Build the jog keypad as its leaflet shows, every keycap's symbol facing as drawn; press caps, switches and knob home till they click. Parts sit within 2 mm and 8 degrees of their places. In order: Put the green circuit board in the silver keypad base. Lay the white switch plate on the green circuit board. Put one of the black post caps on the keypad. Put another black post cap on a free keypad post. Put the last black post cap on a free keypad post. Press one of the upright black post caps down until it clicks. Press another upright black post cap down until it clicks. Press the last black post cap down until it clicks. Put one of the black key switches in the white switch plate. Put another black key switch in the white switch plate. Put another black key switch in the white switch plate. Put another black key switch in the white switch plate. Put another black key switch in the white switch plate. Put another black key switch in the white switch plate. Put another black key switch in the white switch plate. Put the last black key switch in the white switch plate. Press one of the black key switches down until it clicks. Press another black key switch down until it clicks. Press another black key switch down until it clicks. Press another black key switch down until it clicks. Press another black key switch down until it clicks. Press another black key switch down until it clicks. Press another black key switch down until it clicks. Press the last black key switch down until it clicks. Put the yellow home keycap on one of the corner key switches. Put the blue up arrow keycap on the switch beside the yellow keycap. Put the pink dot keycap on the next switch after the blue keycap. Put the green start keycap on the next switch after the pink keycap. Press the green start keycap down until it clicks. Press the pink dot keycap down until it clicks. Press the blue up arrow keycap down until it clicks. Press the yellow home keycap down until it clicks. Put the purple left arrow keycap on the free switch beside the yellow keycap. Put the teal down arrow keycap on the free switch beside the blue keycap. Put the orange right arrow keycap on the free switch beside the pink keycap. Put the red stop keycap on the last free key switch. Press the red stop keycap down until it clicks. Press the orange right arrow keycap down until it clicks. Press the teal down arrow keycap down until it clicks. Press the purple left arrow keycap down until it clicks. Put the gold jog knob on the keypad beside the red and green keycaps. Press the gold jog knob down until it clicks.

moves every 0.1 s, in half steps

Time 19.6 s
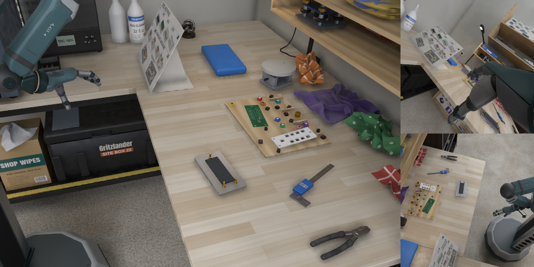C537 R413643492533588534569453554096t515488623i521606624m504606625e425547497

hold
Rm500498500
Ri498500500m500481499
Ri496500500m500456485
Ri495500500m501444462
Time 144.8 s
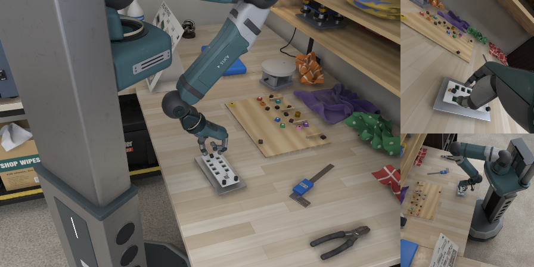C537 R516677463499599512599500512017t516524624i515569625m506543575e540555465

hold
hold
hold
hold
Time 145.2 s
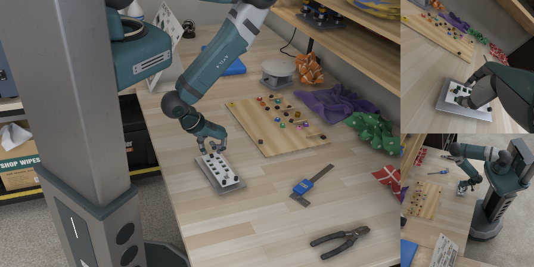C537 R515677464499599513599500512017t516524624i515569625m506543575e540555465

R503516512509508502500
R507530521517514502500
R506534517513512501500
R502528508
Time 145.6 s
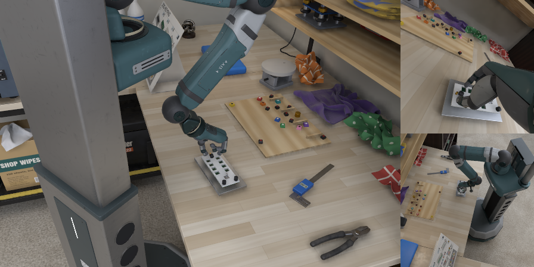C537 R516682467499598520600500506017t516524624i515569625m506543575e538560468

R500516500
R500506500500500500500
Rt499502500i500497500m500500499
Rt500506499i501493499m500500497
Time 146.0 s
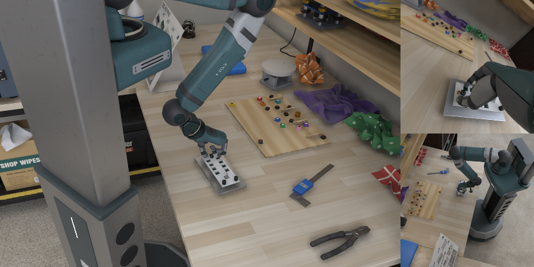C537 R516684467499598521600500505016t516525624i515569625m506543574e538561468

Rt500509498i501490498
Rt500510498i501491498m500500497
Rt500509498i501494498m500500497
Rt500506499i500496499m500500497
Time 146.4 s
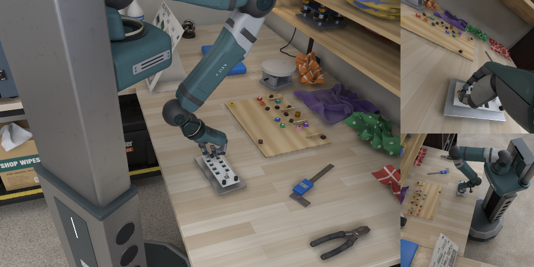C537 R516684467499598520600500505002t516533622i517558623m507543571e538561468

Rm500500497
Rm500500497
Rt499504499i500497499m500500497
Rt499505499i500496499m500500497
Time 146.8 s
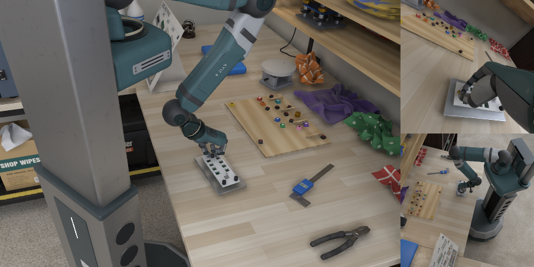C537 R516684467499598521600500505001t516534622i516558623m507544567e538562468

Rm500500497
R500500500
R502496500m500501498
R502492500t500505499i501496499
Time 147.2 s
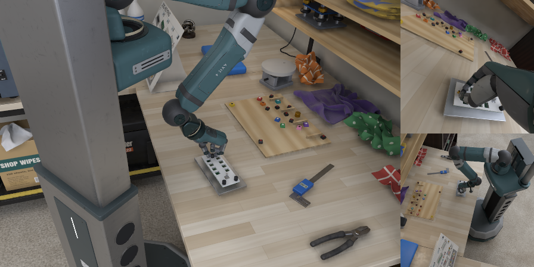C537 R516684467499598521600500505000t516535622i516557623m507544564e538561468

R500486500t500502500i500499500
R503476505498494499500t500499501i500501501
R512468514493488498500m500500502
R523472525489476497500i500499500
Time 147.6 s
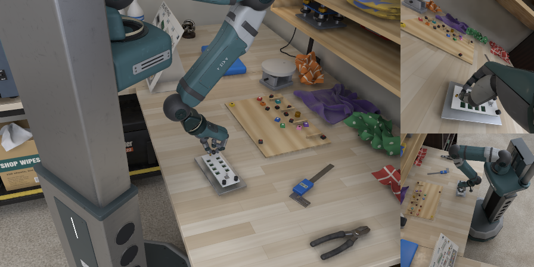C537 R517680468499598519600500508002t515535623i516559624m507545563e538556469

R531480536484468494500t500502500m500500503
R535488541482462492500
R535492543482462492500
R535496543481462490500i500498500
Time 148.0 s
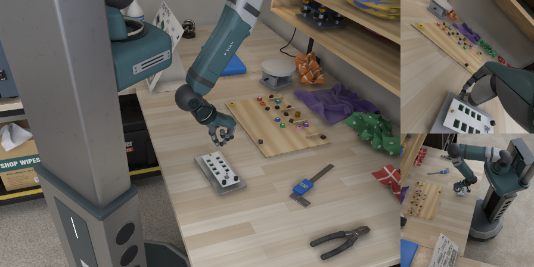C537 R524676475501600506594497534001t515535624i516558624m507545566e536547476

R535498543481462490500
R533500543481462488500
R533500543483462488500t500502499i500497499
R533500543482462486500
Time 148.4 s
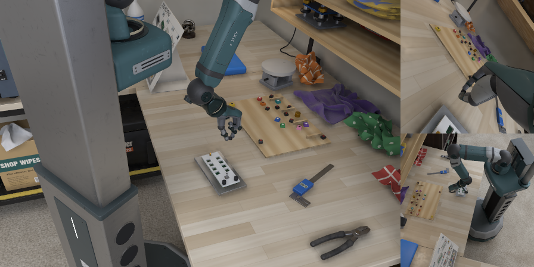C537 R532676483509599494581496558001t515535624i516558625m507545566e533542481

R531502542484464483500
R531504542485464481500
R530504540485464479500t500503500
R530506540485466479500
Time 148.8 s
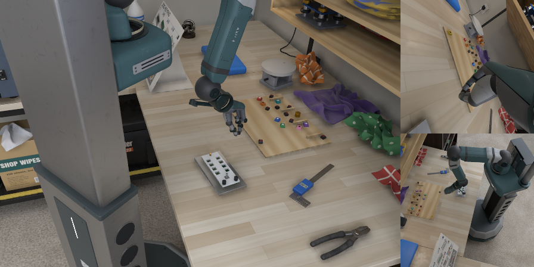C537 R539677491524596486563495577001t515535623i516557624m507545566e531541486

R530508540486468477500
R528510538487468474500
R528510536487468472500
R528510536487470470500t500504499i500496499
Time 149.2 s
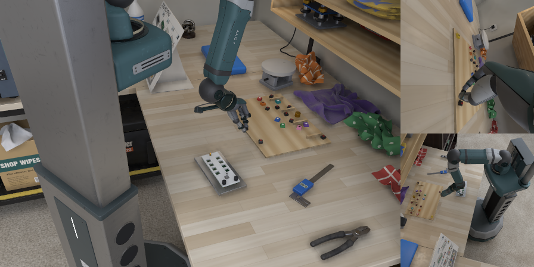C537 R546678499544588484543495590001t515535624i516558624m507545566e529545490

R527512535488472470500t500503499i500497499
R527514535488472470500t500504499i500496499m500500499
R527516535488474468500t500502499i500497499
R525518533488474466500i500498499
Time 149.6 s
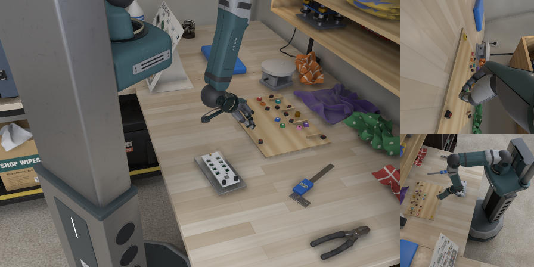C537 R552680505562577487525496597000t515536624i516557625m507545566e527552492

R522522530488476466500t500503499i500497499
R515528521490480469500t500503499m500500501
R507530513493486473500
R501524506498492482500
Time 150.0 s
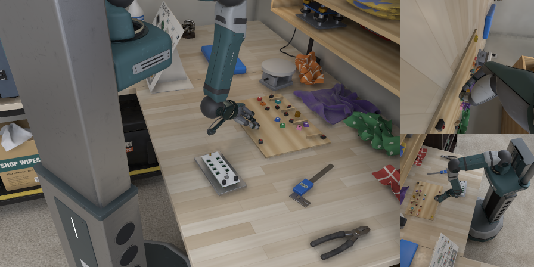C537 R557685510581559493508500600000t515536624i516557624m507545566e524564493

R499516502t500502500i500498500
R498508500
R500506500
Rt501503499i501496499
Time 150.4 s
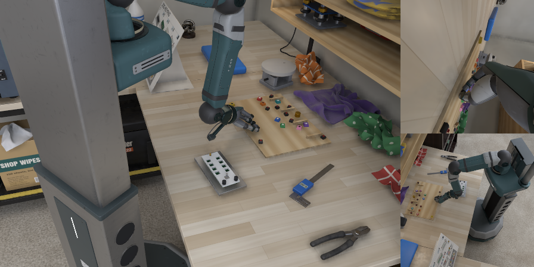C537 R557688511583556494507500600001t515535624i516557625m507545566e524567492

Rt501504499
hold
hold
R498502500t500499500i500501500m500499501
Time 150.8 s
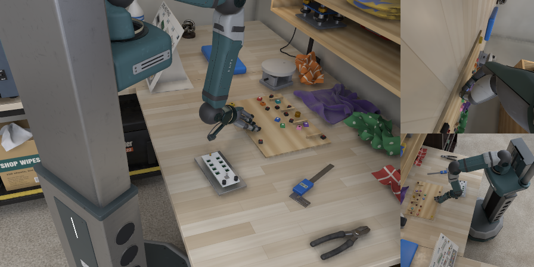C537 R557688511583556494507500600000t516539623i517554624m507545566e523567492

Rt500494501i499507501m500499503
Rt499488501i498513501
Rt499487501i498513501
Rm499500502
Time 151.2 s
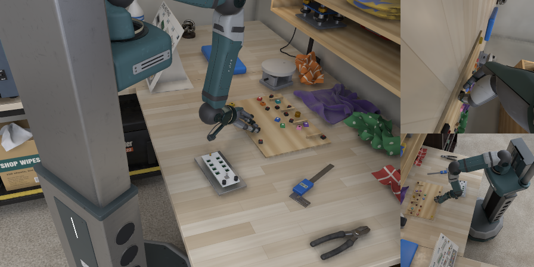C537 R557688511583556494507500600009t515530624i515565625m507544569e523568493

R500498500m499500502
R500492500
R500484500500500502500m500500502
R502476501501504512500m500500502
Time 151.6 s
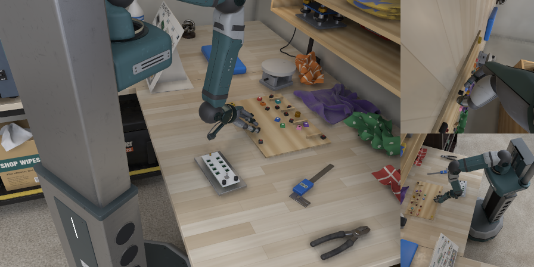C537 R557687511583556494507500600016t515525624i515568625m506544571e524566493

R504474501502510524500m500500502
R506476499510518533500m500500502
R507480496515526537500m500500502
R507484494521532542500
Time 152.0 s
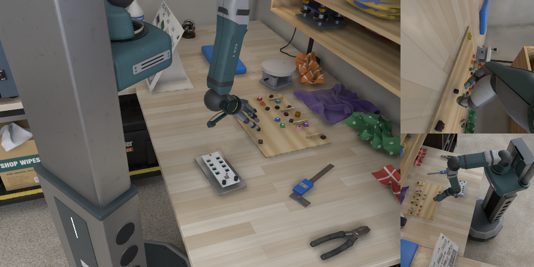C537 R557683511571570490516497599016t515525624i515569625m506543573e526555493

R509484494521538544500
R509486494521540544500
R511484493521542542500
R511486493518544541500
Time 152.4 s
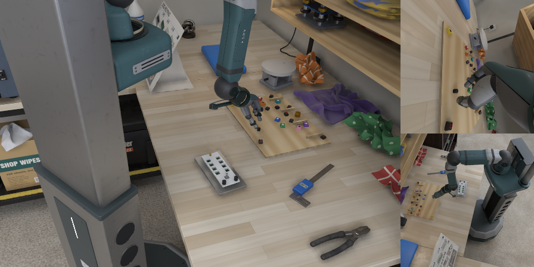C537 R558680509540591487547492588016t515525624i515569625m506543574e528545490

R509486494518544541500
R509488494517544537500
R508490492514540534500
R505494495509526520500
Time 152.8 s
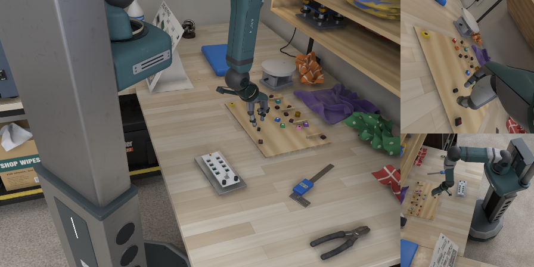C537 R558678508511599491573498568016t515525624i515569625m506543574e529538487

R501496498504510507500
hold
hold
R502492500
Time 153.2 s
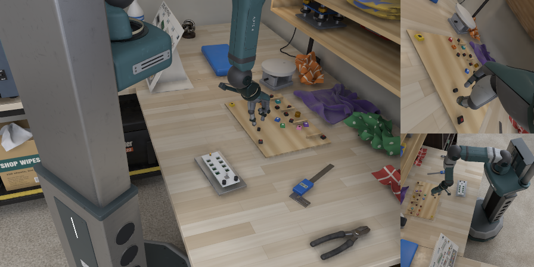C537 R558678508507599492576500565016t515525624i515569625m506543574e530537487

R502486500
R500488500
hold
hold
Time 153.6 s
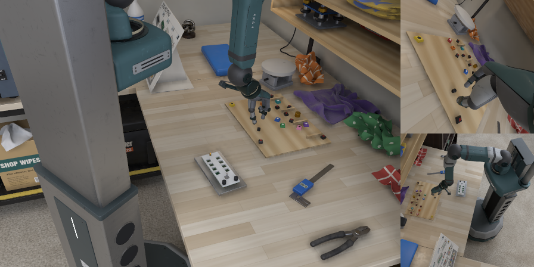C537 R558676508507599492576500565016t515525624i515569625m506543574e529535487

hold
Rt500499501i500502501m500500501
Rt500492502i500511502m499501509
Rt500479502i504524502m498515535
Rt501469499i508531499m499537547
Rt501471497i507525497m499558540
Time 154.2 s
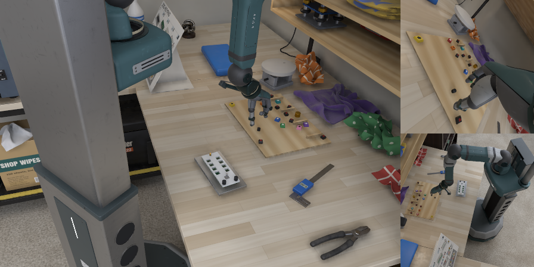C537 R559676508507599492576500565051t515506627i518592628m505554607e529535487

Ri506514497m502545519
Rm502531503
hold
hold
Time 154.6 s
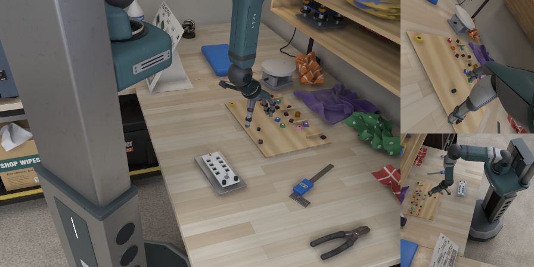C537 R559676508507599492576500565096t515488623i524604625m506604625e529535487

R501522498508518508500m500503500
R503540497518532514500
R503534497515526511500
hold
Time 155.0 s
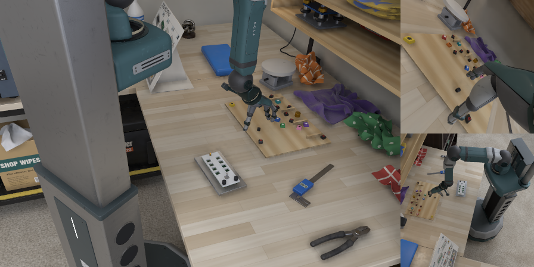C537 R559681508500600500585500553096t515488623i524604625m506607625e531541486

hold
hold
R500514510500498500500
R501528520500496500500
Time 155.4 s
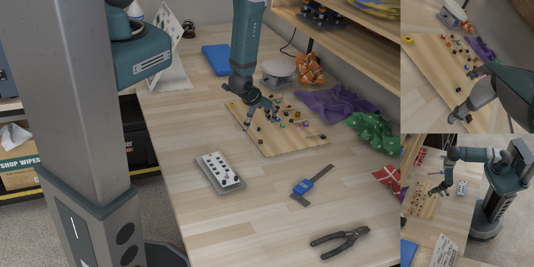C537 R559682508500600500585500553096t515488623i524604625m506607625e530542486

R500532516
R499526506500498500500
R498516500
hold
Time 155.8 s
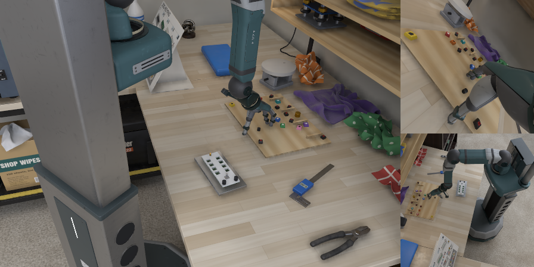C537 R559688510500600500584500554096t515488623i524604625m506607625e530547487

hold
hold
Rt500509501i500495500m500495500
Ri500495500
Ri500497500m500495500
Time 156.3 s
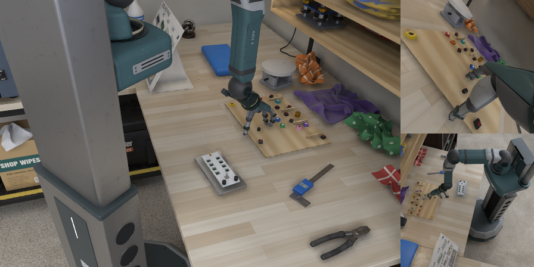C537 R559688510500600500584500554091t516495624i524598627m506604625e530547487

Rt500506500i500501499m500494500
Rt500506500i500503498m500495500
Rt500506500i500503498m500494500
Rt500506500i500508498m500494500
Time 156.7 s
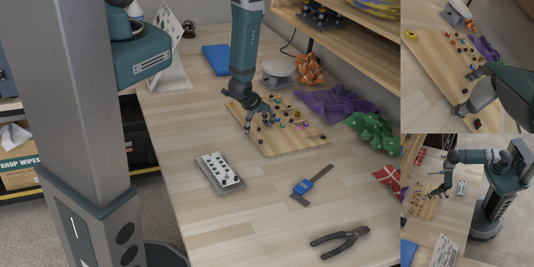C537 R559688510500600500584500554081t516502624i523596627m506599625e530547487

Rt500506500m500494500
Rt500506500m500494500
Rt500505500m500494500
Rt500505500m500494500
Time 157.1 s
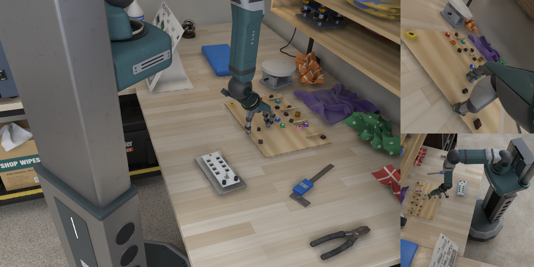C537 R559688510500600500584500554075t516508624i523603625m506593625e530547487

Rt500504500m500495501
Rt500504500m500495501
Rt500504500m500495500
hold
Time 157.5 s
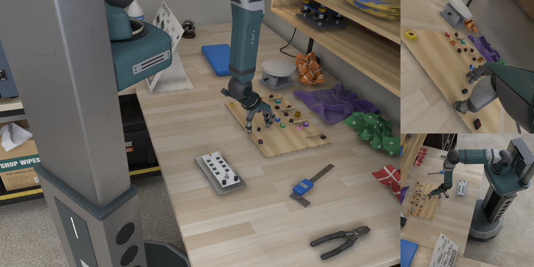C537 R559688510500600500584500554068t516513624i523603625m506588625e530547487

Rt500503500m500495500
Rm500495500
Rt500498500
Rm500495500
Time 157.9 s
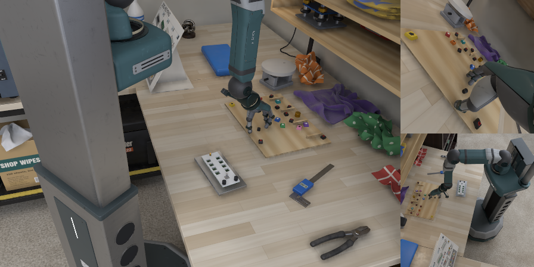C537 R559688510500600500584500554064t516514624i523603625m506583625e530547487

Rm500495500
hold
Rm500495500
Rm500495500
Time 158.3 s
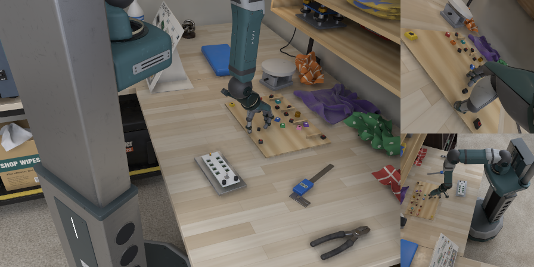C537 R559688510500600500584500554063t515513624i523603625m506579625e530547487

hold
Rm500496500
Rm500496500
Rm500496500
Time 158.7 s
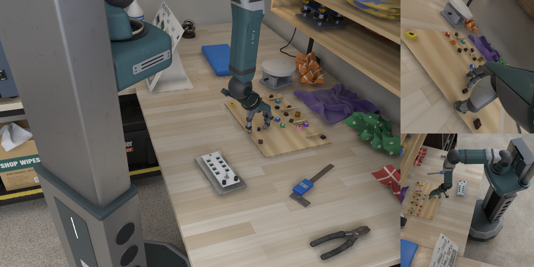C537 R559688510500600500584500554061t515513624i523603625m506573625e530547487

Rm500496500
Rm501496500
Rm501496500
Rm500496500
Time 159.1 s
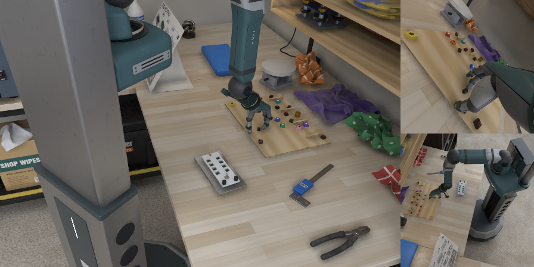C537 R559688510500600500584500554058t515513624i523603625m507568625e530547487

Rm500496500
Rm500496500
Rm500496500
Rm500496500
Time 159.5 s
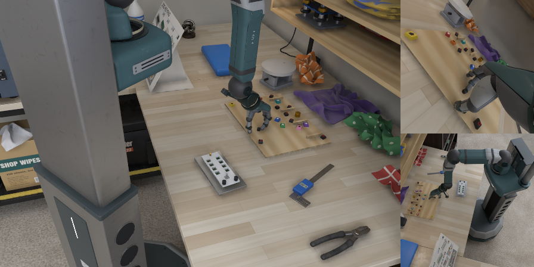C537 R559688510500600500584500554056t515513624i523603625m507564625e530547487

Rm500496500
Rm500496500
Rm500496500
Rm500496500
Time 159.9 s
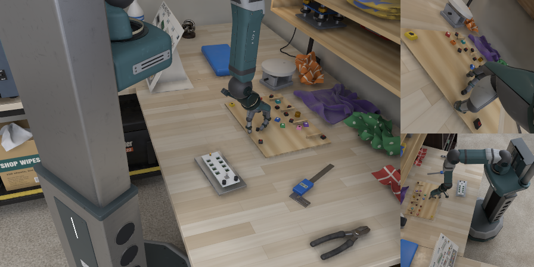C537 R559688510500600500584500554053t515513624i523603625m507559625e530547487

Rm500496500
Rm500496500
Rm500496500
Rm500496500
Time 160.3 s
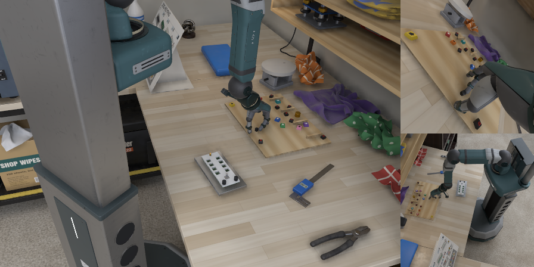C537 R559688510500600500584500554051t515513624i523603625m507554625e530547487

Rt500502500i500499500m499500500
Rt500507500i500497501m500499499
Rt500511499i500495501m500498498
hold
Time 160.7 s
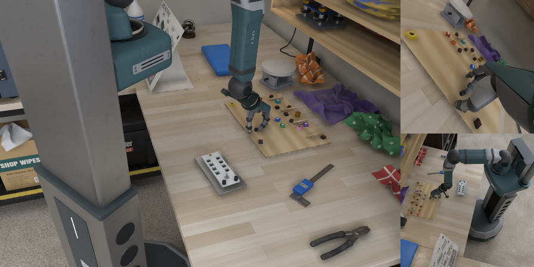C537 R559688510500600500584500554044t515517624i523600626m506552624e530547487

R502500500t500508499i500498500m500497499
R500496500t500505500i500497500m500497500
R500492500t500504500m500496500
R500486500t500503500i500497500
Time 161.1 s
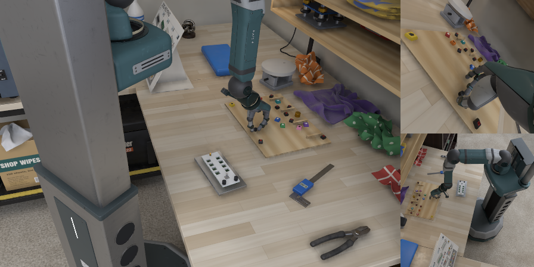C537 R559687510500600500584500554032t516525623i523596626m506548623e530546487

R497474497t499497501i501503499m500502502
R497476497t499501501i501499499
hold
Rt500504500i500497499
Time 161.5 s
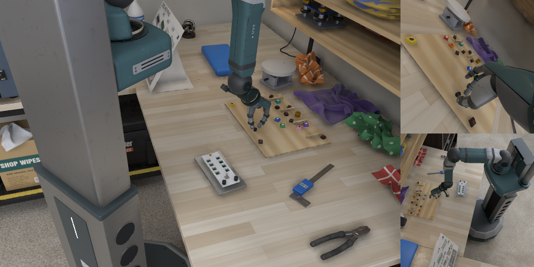C537 R558683510500600500584500554032t515526624i524595626m506550625e530543487

Rt500505500i500496500
Ri500495500
Rt500504500i500494500
Rt500503500i500495500
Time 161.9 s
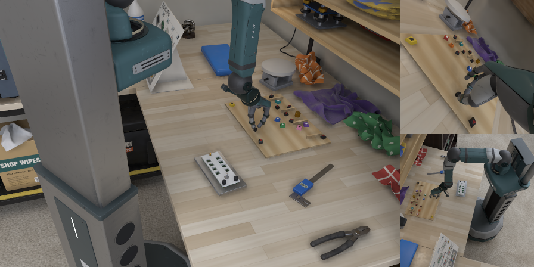C537 R558683510500600500584500554025t515530624i524590625m506550625e530543487

Rt500503500i500495500
Rt500504500i500494500
R499496496t500494500i500482500m500516500
R497492486500502500500
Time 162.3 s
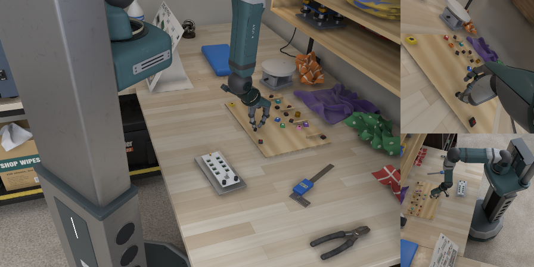C537 R558683510500600500584500554018t515533624i524580625m506553625e530542487

R496488483500504500500m500515500
R497492486
hold
Rt500499500i500499500
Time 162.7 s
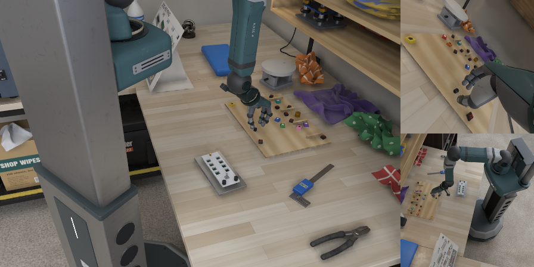C537 R557681507500600500585500553027t515526624i524568625m507568625e530541486

hold
R501506504500498500500
R499518515500496500500
R498530519500496500500
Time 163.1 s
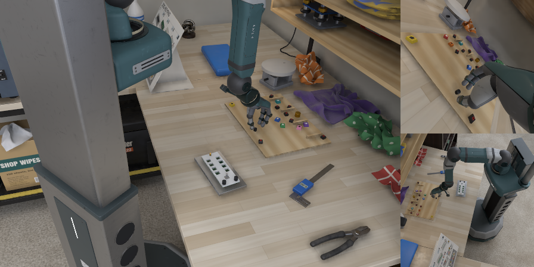C537 R558684509500600500584500554027t515526624i524568625m507568625e530542487

R499530513
R499524504
hold
hold
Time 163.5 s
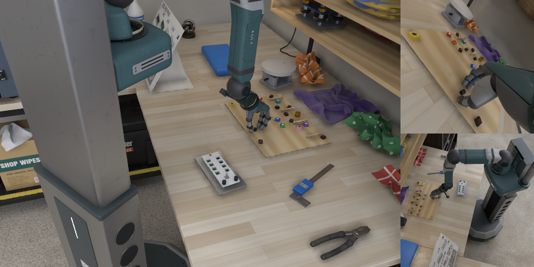C537 R557688510500600500584500554027t515526624i524568625m507568625e530547488

hold
Rt500505500i500495500m500495500
hold
Ri500495500m500495500
Rt500506500i500495500m500495500
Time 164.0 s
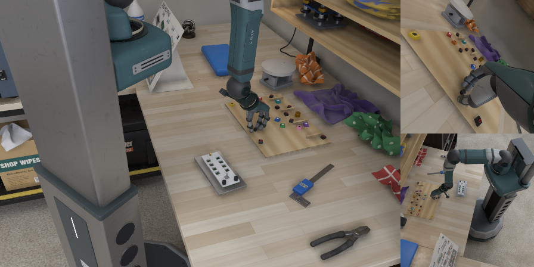C537 R557687510500600500584500554020t515528625i524563625m506563625e530547488

Ri500495500m500495500
Rt501506500i500495500m500495500
Rt501507499i500495500m500495500
R502504501t501508499i500495500m500495500
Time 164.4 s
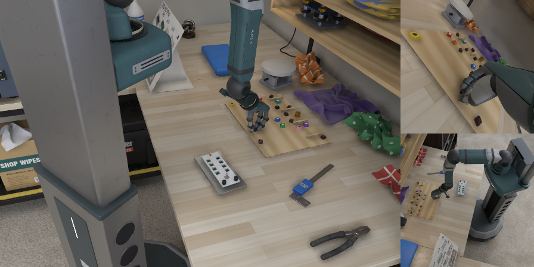C537 R557687510500600500584500554010t515532625i524557626m507556625e530547488

Rt500508499i500495500m500495500
Ri500494500m500495500
Rt500503499i499499499m500499499
Rt501507497i499498498m500498498
